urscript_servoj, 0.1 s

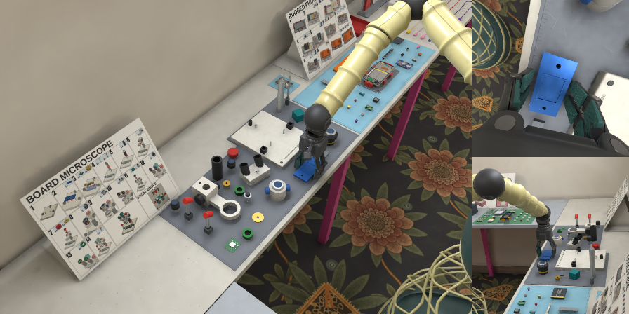R joints 120 52 38 118 -85 -58 -6, 633 -298 24, 0 0 -100, 88 -47 0, 68. Torso joints 580. Camera 677 793 1204, 13 -67 -73, -98 -20 0
servoj([2.0971, 0.9049, 0.6595, 2.0604, -1.4912, -1.0061, -0.0999])
rq_move(101)
set_torso([0.580])

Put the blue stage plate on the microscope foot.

servoj([2.0976, 0.9061, 0.6594, 2.0593, -1.4891, -1.0067, -0.1028])
rq_move(142)
